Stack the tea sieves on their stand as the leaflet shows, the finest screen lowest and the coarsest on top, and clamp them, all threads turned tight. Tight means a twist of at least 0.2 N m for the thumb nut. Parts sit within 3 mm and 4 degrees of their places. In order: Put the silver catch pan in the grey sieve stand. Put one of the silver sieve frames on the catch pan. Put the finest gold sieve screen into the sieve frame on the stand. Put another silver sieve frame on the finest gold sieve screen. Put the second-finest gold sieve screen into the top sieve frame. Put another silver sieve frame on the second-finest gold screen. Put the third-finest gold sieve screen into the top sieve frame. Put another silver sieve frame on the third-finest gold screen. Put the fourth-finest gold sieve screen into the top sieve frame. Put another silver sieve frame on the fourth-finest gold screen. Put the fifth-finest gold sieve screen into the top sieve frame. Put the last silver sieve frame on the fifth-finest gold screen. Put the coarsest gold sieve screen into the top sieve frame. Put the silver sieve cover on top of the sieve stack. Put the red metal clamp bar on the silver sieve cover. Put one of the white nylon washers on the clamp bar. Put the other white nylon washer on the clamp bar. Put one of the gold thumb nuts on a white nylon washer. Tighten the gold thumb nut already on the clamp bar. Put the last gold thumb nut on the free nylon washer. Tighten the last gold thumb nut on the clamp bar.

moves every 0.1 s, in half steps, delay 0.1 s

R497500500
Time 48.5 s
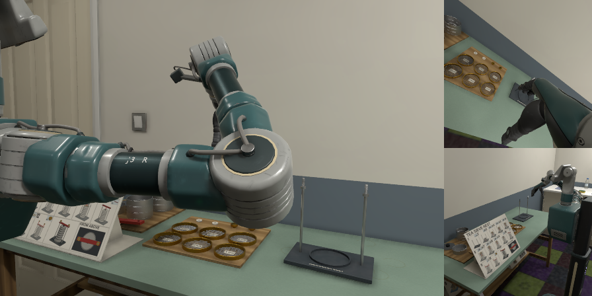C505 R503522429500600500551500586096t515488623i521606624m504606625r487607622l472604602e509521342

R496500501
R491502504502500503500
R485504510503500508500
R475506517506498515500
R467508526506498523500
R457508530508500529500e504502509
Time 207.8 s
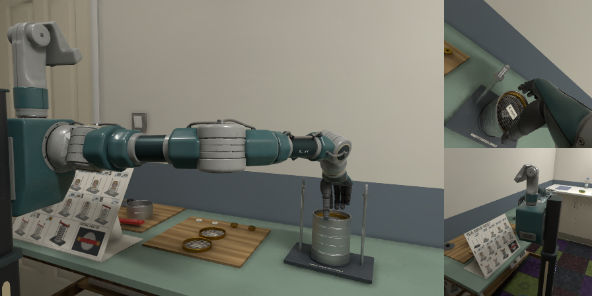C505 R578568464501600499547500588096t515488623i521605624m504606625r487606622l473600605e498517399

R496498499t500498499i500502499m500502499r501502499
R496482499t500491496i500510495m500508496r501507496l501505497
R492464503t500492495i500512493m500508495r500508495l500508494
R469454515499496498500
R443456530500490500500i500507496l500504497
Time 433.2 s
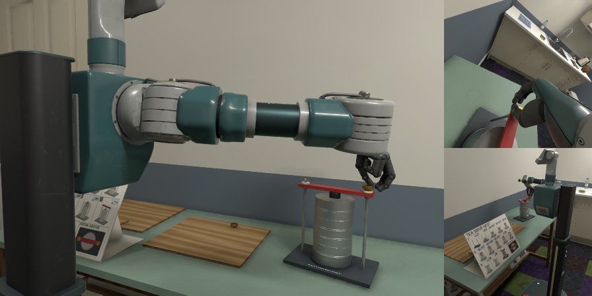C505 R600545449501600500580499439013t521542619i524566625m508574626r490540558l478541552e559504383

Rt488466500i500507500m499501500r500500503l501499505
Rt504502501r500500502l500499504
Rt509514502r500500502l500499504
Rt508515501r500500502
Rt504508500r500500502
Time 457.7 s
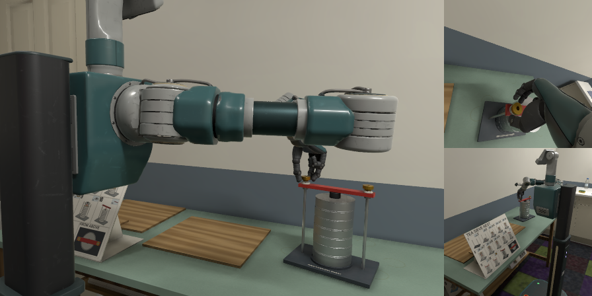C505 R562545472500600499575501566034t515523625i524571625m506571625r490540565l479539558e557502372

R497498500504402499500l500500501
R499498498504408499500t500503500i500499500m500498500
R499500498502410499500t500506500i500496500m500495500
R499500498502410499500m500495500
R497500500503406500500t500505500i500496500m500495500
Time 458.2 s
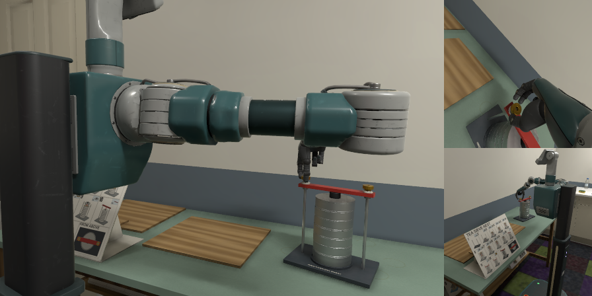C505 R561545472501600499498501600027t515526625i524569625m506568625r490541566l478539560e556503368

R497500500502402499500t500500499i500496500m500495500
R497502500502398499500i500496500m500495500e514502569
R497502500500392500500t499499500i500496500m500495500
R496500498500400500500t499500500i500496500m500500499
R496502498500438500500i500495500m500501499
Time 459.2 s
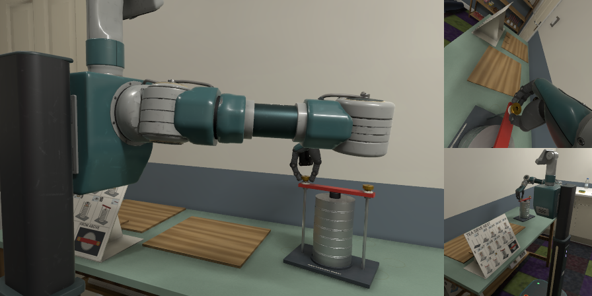C505 R561545472501600499430501571021t515526625i524561626m506563625r490541566l478539559e558505379

R497498502503602500500t502511497m500493497r500500497l501501497
R497498502503594500500t501512497i498493497m500493497r500500497e492486459
R497498502501592502500t502513496l500500498
R498498501501592502500r500500497l500500498
R498500501500592503500i499494498l500500498
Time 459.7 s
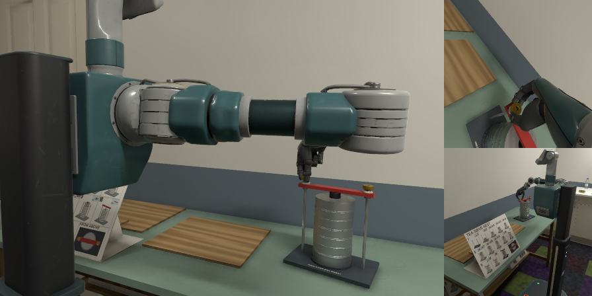C505 R562545472500600499513501599019t514527624i524560625m506562625r490540561l479540555e556502366

R498500501498598501500
R498500501498606501500t502513497r500501498l500501498e515496561
R498500501498610501500
R498502501498614501500
R498502501497616502500r499501499l500501499
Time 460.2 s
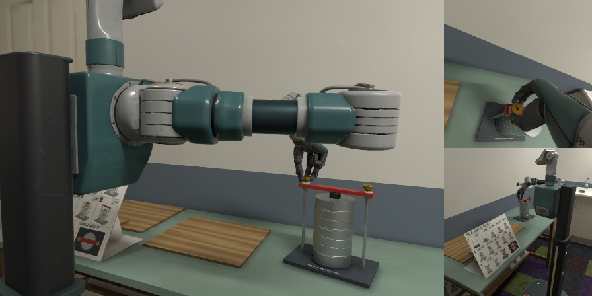C505 R562545472499600501591500541019t514527624i524560625m506562625r490541557l478541552e559502383

R497502500497608502500t502510498i499496499m500495498r500501499e502492603
R497502500496570501500t501504500i500499500m500498500
R496502501497530500500t501500500i500501500m500501500r500499501l500499501
Rt502499500i500502500m500501500r500499501
Rt502498500i500502500m500501500
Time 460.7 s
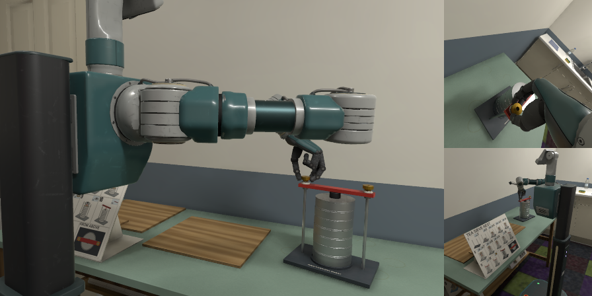C505 R563545472500600501598500478021t513526624i524560625m506564625r490541557l478541552e559501397

Rt501498500i500503500m500502500
Rt500495500i500507500m500506500r500500501l501500501
R496500498t501497500i500508500m500507500r500499504l500500502
Rt501499500i500506500m500505500l501497503
R498500497t501501500m500501500r500498503l501497503
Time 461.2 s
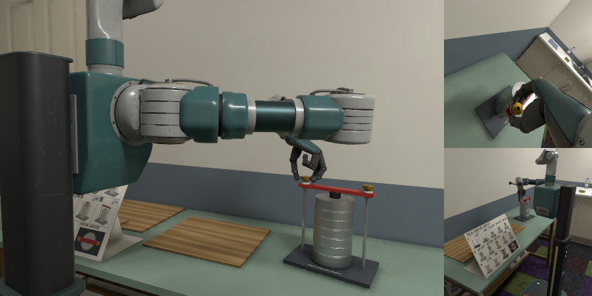C505 R563545473500600500598500479033t514522624i524569625m506571625r490540560l478541554e559501397

R498500497r500500502l501499503
Ri500501500r500500502l500500502
Rr500500502
Rr500500502l500500502
hold
R497500500500476500500r500501501
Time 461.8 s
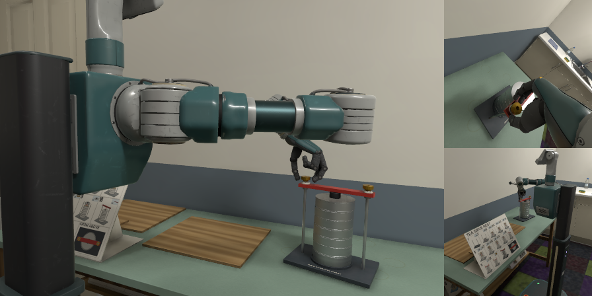C505 R563545472500600500598500479033t515522624i524571625m506571625r490539564l479538558e559501397

R497500500500432500500r500501501l500501501
R496500498500400497500
R495498496502388496500
R494498499503386498500
R494498499502388499500
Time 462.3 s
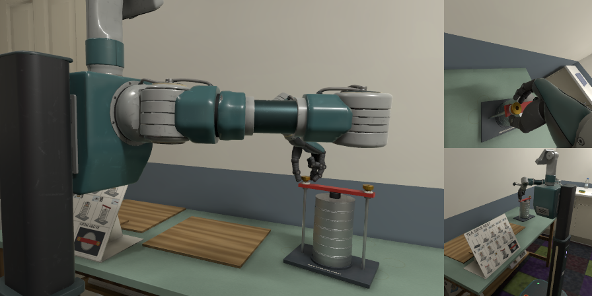C505 R562545472500600499587501549033t515522624i524571625m506571625r491540566l479539560e558502376

R494498499502394499500
R494498499504402499500
R497498500504406499500t500502500i500498500m500498500
R499498498504410499500t500505500i500496500m500495500
R497500500502412499500t500505500i500496500
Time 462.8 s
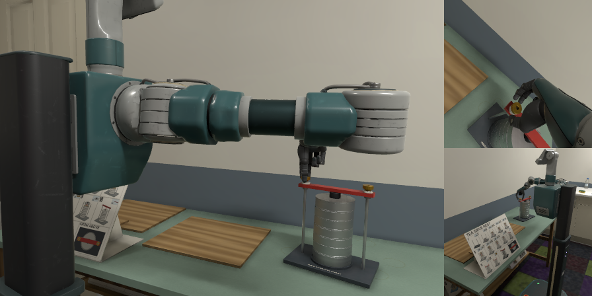C505 R562545472500600499514501599031t515524624i524570625m506570625r491540566l479539560e556502366

R497500500502410499500t500505500i500496500m500495500
R497502500502404499500t500504500i500496500m500495500
R497502500502398499500t500499500i500496500m500495500e515490564
R497502500500392500500i500496500m500500499
R496500498499398498500i500495500m500501499
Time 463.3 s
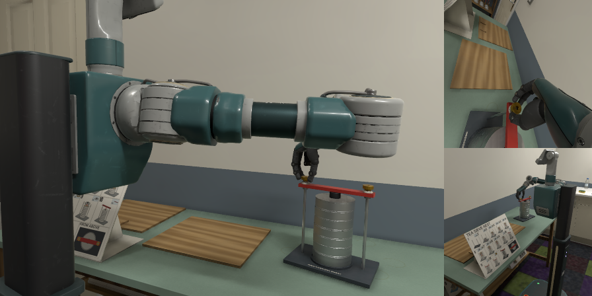C505 R561545471500600500441500581022t516527625i524564625m506564626r491540566l479539560e558503375

R495504496500434500500t500505499i499499499m500497499
R498500497500484500500t500511498i499498499m500494499r500500498l500500498
R497500500500546500500t500516496i499496498m500493498r500500497e499494461
R498500501497590500500t500511497i499497499m500494498l501500497
R497498500500606500500r500500497
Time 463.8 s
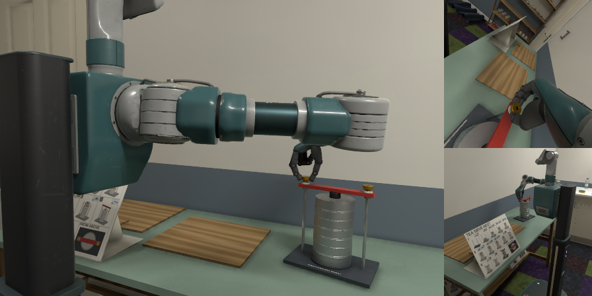C505 R561545471500600500422500563018t515529624i524561625m507563625r491540563l478539558e559502379

R498500501501604502500i499496499m499493497l501501498
R498498501501598502500t501512497m499492497r499500497l500500498
R498498501500592500500t501513497i499495499m499491497r499500497l500500498
R498500501500588500500l500500498
R498500501501586502500r500501497l500501498
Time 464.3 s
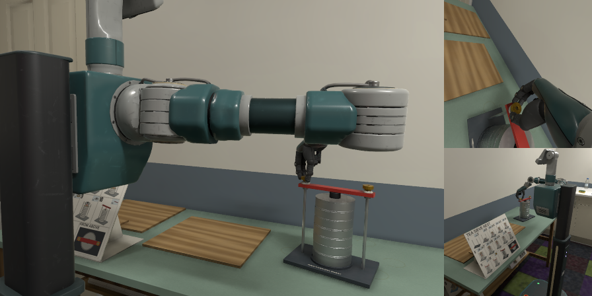C505 R561545472500600499493501600018t516529624i523561625m506563625r490540560l479540554e556501367

R498500501501588502500l500501498
R498500501498592501500
R500502500498598501500
R500502500498606501500r500501499l500501499
R500502500498612501500
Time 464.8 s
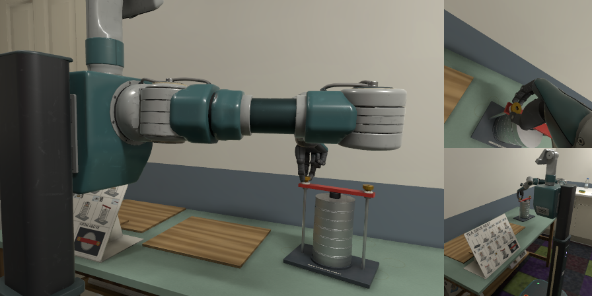C505 R562545472500600500568500573018t516529624i523561625m506563625r490541557l478541552e557501371

R500504500498614501500
R500504497498614501500i500495498r500502499
R500504497497590502500t500507498i500498499m500496498r500501500
R499502498497548502500t500501500i500501500m500501500r500499500
R496502498498516501500t501500500i500502501
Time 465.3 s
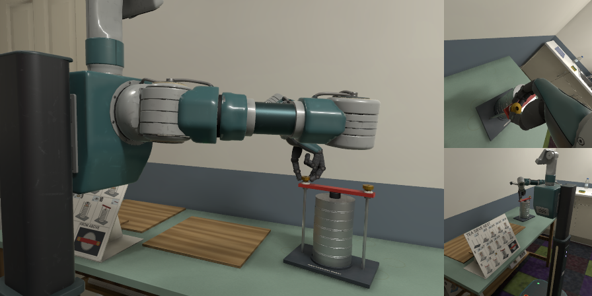C505 R563545472500600500598500481019t516527625i523560624m506562625r490543556l478542551e559504397

Rt500499500i500503501m500502501
R497502500t500499499i500503500m500502500
Rt500498500i500503500m500503500
Rt499495500i500507500m500507500r500499502l500499503
Rr500499506
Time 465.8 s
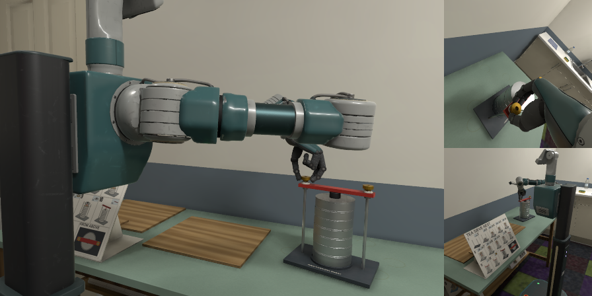C505 R563545472500600500598500478026t516525625i523565625m506566625r490541556l478542551e559504397

Rt499498500r500499505l501498505
R497502502t500501500l501499503
Rt500501500r500500502l500500503
Rr500500502l500500502
Rr500500502
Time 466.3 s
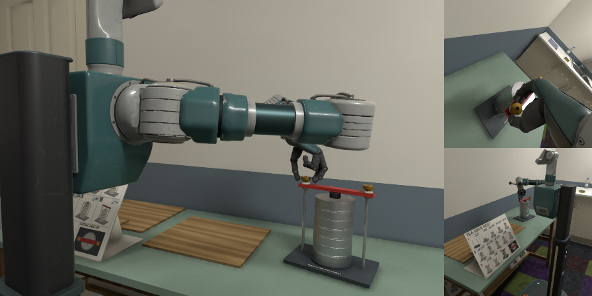C505 R563545472499600500598500478033t515522625i523570625m506571626r490540562l478540557e559504397

Rr500500502l500500501
R497500500500492500500r500500502l500500501
R496500501500454500500r500500502
R496500501502412499500l501499501
R495498496503392498500
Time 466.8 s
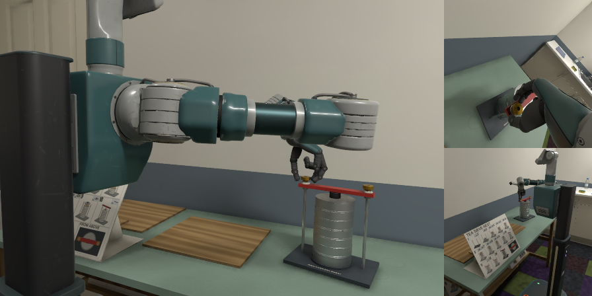C505 R562545473499600499600501500034t515522625i523570625m506571626r490540566l478540559e559504394

R493498498503388498500
R494500499502388496500e487492402
R496498501503390498500
R496496498503396498500
R496498498503404498500
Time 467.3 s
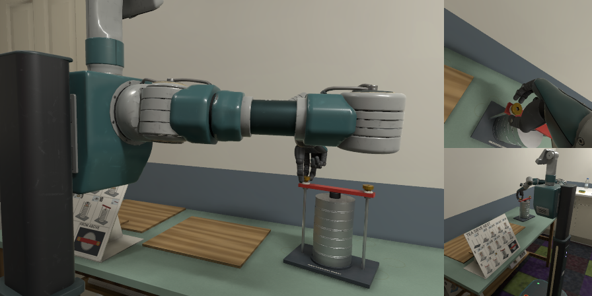C505 R562545472500600499546501589034t515522625i523570625m506571626r490540566l479539559e556503368

R497500500503408500500t500506500i500495500m500494500
R499500498503410500500
R499500498502410499500t500506500i500495500m500494500
R499500498502406499500t499500500i500495500m500494500e511502542
R497500500502400499500i500495500m500494499
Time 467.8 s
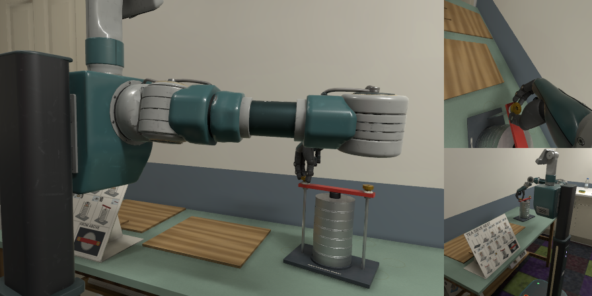C505 R561545472501600499473501596023t516527625i523565625m506565626r490540566l479539559e556504368

R497500500500394500500i500495500m500499499
R496504498500390500500t500506499i500499500m500498499
R496502498500418500500t501513497i500498498m500496498r500501498l500501498
R496500498500462500500t501518495i499495497m500493497r500500497l500500497
R496500498499520498500i499493498m500494498l501500497
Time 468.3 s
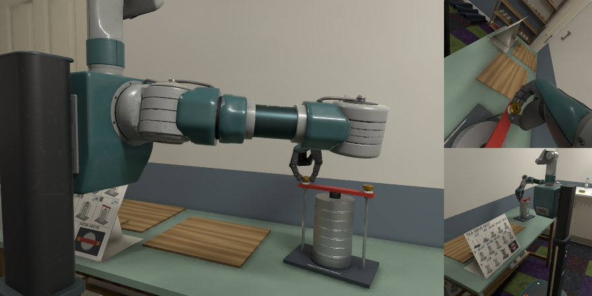C505 R562545472500600500410500544019t516528625i524562625m506561625r490540564l479539558e559506388

R496500501499574498500r500500497l501500498e497488435
R496498501498604501500r500500497l501501498
R496498501500612503500l500500498
R497498502501606502500r500500497l500500498
R497498502502598499500
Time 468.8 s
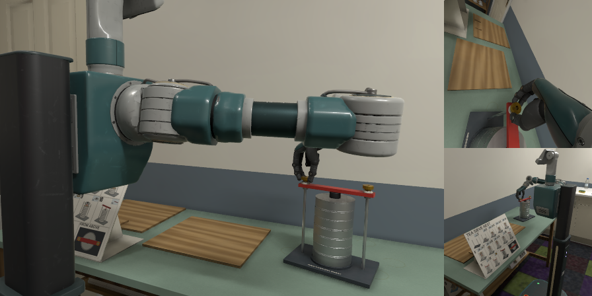C505 R562545472500600499471501596019t514528624i524562625m506561625r491540560l479540554e557503370

R497498502500594500500t503515496r499501497l500501498
R497500502501592502500
R497500502501592502500
R497500502500596500500t504516496r500501499l500501499
R497500502500604500500e513494550
